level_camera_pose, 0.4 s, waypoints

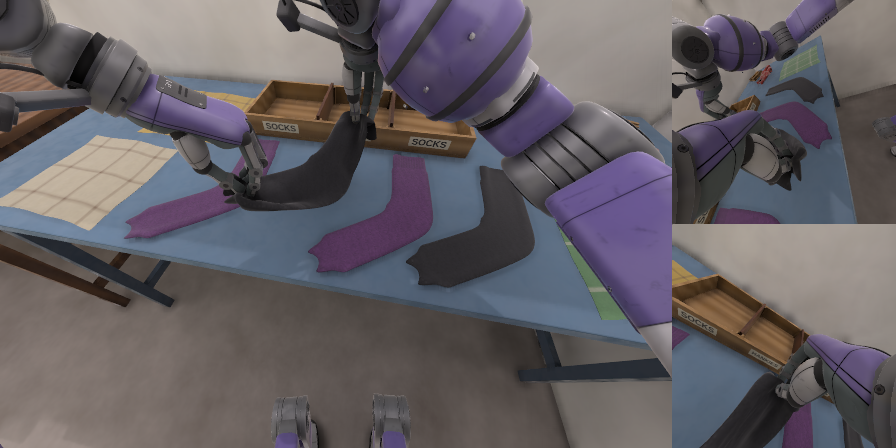R 40 225 420, 0 100 0, 28 0 96, 0, tips 15 44 122, 21 58 126, 4 55 124, -12 52 122. L -135 224 227, 0 100 0, -95 0 -32, 0, tips 17 -46 121, 22 -59 125, 4 -54 123, -12 -54 122. Base. Head 0 54. Camera 374, 0 81 59, 100 0 0
R510556355500600500528500596000t500500500i500500500m500500500r500500500 L466556307500600500405500468000t500500500i500500500m500500500r500500500 B500500500 E500500

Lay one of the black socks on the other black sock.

R510556355500600500527500596000t503521490i499485494m501495498 L466556307500600500405500469000t501483492i498514495m500504498 B488451500
